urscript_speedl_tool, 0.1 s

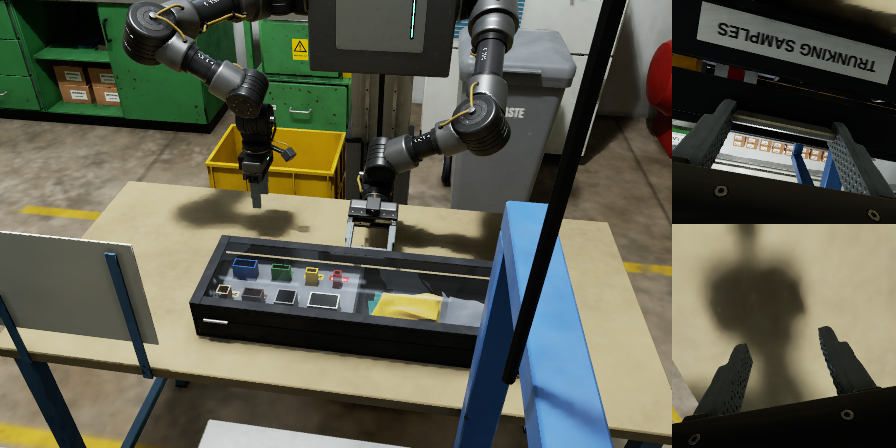R -190 785 1176, -1 100 -5, -15 -6 -99, 59. L 71 789 970, -15 31 -94, 99 0 -16, 80. Base. Camera 884, 0 60 80, 100 0 0

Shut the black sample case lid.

speedl(in_tool([0.000, 0.000, 0.000, 0.00, 0.00, 0.00]), a=5) # right
rq_move(119) # right
speedl(in_tool([0.018, 0.000, 0.003, 0.00, 0.00, 0.00]), a=5) # left
rq_move(79) # left
set_base([0.000, 0.000, 0.00])
